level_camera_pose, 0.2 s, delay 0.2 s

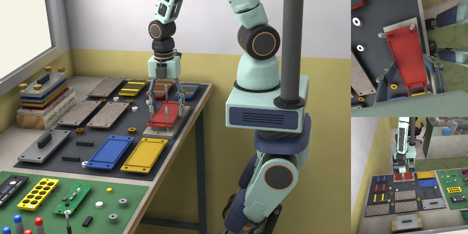R -62 727 1675, 0 100 1, 97 0 -26, 83. Base. Camera 776, -2 41 91, 100 5 0
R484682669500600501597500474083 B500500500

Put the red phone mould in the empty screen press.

R485686669500600500597500474074
